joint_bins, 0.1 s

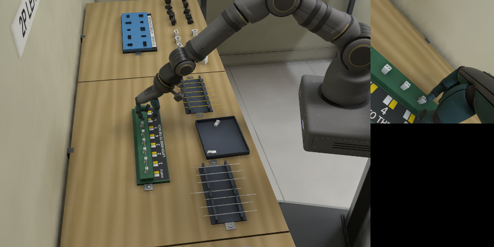R joints -3 51 8 81 -28 12 21, 635 103 854, 1 -3 -100, 98 18 0, 9, tips 13 24 105, 13 55 105, 6 37 62. Torso joints 567. Base. Camera 364 1084 1647, 12 -77 -63, -99 -16 0

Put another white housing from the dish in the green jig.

91 121 91 150 132 123 151 27 128 128 128 128 128 128 128 128 128 128 128 128 128
